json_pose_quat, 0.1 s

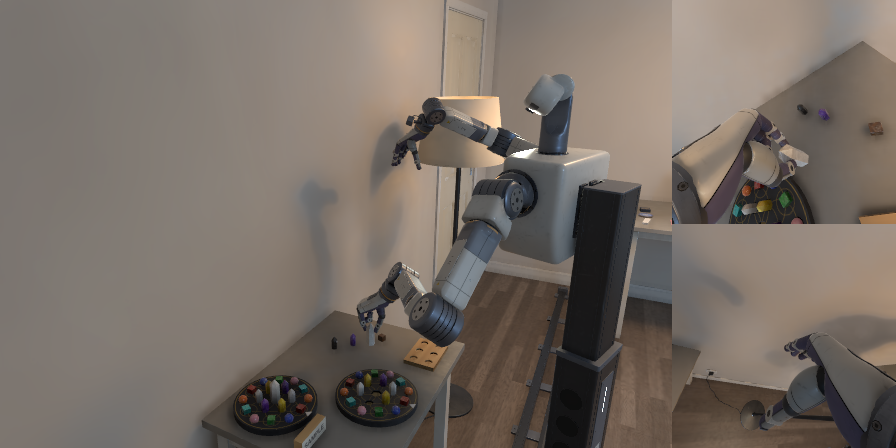R 605 -54 572, 0 0 -100, 100 0 0, 96, tips 15 -12 123, 21 106 124, 4 106 125, -13 107 122, -28 104 102. L 413 324 125, 0 0 -100, -88 -48 0, 9, tips 15 -29 124, 16 -63 125, 7 -44 63, -10 -41 57, -22 -41 51. Camera -528 1269 886, 72 -62 -30, -66 -75 -2
{"right": {"position": [0.605, -0.054, 0.572], "rotation": [0.000, -0.707, -0.707, 0.000], "gripper": 0.096, "thumb": [0.015, -0.012, 0.123], "index": [0.021, 0.106, 0.124], "middle": [0.004, 0.106, 0.125], "ring": [-0.013, 0.107, 0.122], "little": [-0.028, 0.104, 0.102]}, "left": {"position": [0.413, 0.324, 0.125], "rotation": [0.001, -0.860, 0.511, 0.000], "gripper": 0.009, "thumb": [0.015, -0.029, 0.124], "index": [0.016, -0.063, 0.125], "middle": [0.007, -0.044, 0.063], "ring": [-0.010, -0.041, 0.057], "little": [-0.022, -0.041, 0.051]}}

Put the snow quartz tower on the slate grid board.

{"right": {"rotation": [0.000, -0.708, -0.707, 0.000]}, "left": {"position": [0.367, 0.363, 0.126], "rotation": [0.001, -0.846, 0.533, 0.000], "gripper": 0.000, "thumb": [0.016, -0.042, 0.120], "index": [0.017, -0.052, 0.121], "middle": [0.007, -0.045, 0.062], "ring": [-0.011, -0.042, 0.056], "little": [-0.021, -0.041, 0.051]}}
